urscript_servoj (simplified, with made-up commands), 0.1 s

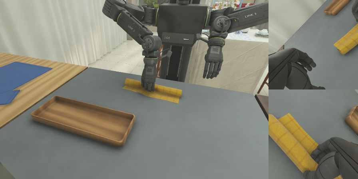R joints 108 25 -122 99 90 -56 70, 509 -65 22, -38 2 -92, 92 7 -38, 22, tips 13 21 105, 18 57 106, 3 55 105, -11 54 103, -23 52 92. L joints 122 52 -123 134 60 -65 87, 453 158 103, 0 0 -100, -100 5 0, 46, tips 12 -10 104, 18 -69 105, 3 -69 106, -11 -69 102, -23 -70 92. Torso joints 589. Base. Camera 1111 38 403, -79 -26 -55, -31 95 0
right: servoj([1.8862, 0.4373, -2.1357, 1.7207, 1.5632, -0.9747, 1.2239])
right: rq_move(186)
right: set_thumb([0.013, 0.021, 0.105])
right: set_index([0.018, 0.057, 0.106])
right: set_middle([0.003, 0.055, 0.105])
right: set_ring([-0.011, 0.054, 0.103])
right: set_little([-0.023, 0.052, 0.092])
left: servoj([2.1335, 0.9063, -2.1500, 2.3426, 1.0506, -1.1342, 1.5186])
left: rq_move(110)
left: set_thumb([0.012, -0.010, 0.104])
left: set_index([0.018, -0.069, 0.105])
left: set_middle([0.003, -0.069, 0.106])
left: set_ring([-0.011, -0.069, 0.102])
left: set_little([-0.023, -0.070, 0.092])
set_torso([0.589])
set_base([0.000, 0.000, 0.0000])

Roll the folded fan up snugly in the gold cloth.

right: servoj([1.8103, 0.4049, -2.0661, 1.5331, 1.8224, -1.1123, 0.9792])
right: rq_move(233)
right: set_thumb([0.014, 0.039, 0.100])
right: set_index([0.018, 0.047, 0.103])
right: set_middle([0.003, 0.052, 0.104])
right: set_ring([-0.011, 0.050, 0.102])
right: set_little([-0.023, 0.051, 0.092])
left: rq_move(111)
left: set_thumb([0.013, -0.010, 0.104])
set_base([0.000, 0.000, -0.0001])
